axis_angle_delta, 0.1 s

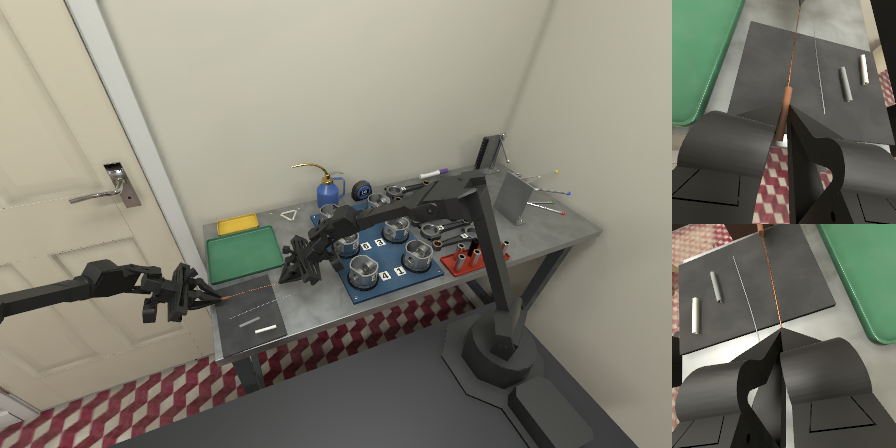R 420 -90 35, 4 68 -73, 100 -5 1, 0. L 426 83 32, -5 -74 -67, -100 7 1, 6. Camera -128 -30 695, 71 -27 -65, -36 -93 0

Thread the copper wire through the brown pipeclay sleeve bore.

right position: 0.0 0.0 0.0; rotation: -0.97 -0.01 0.26 0.1
left position: -0.2 -0.2 0.0; rotation: 0.09 -0.12 -0.99 0.4; gripper: 0.3
